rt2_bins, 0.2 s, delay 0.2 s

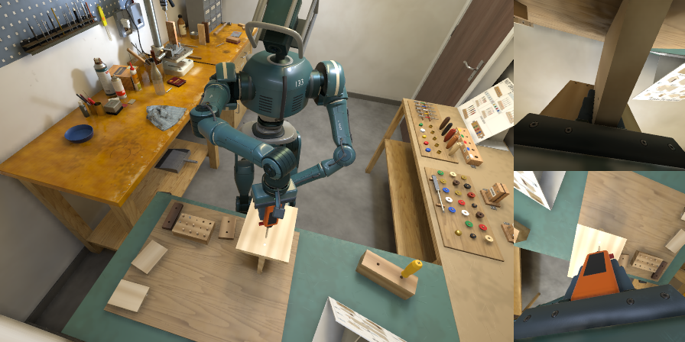R 594 -127 362, 0 -1 -100, 12 -99 1, 42. L 498 -86 116, 92 -39 3, 39 92 0, 18. Base. Camera 976 -255 978, -66 14 -74, 15 99 5

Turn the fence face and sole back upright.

0 112 98 134 131 108 143 181 128 128 138 128 128 128 253 128 128 128
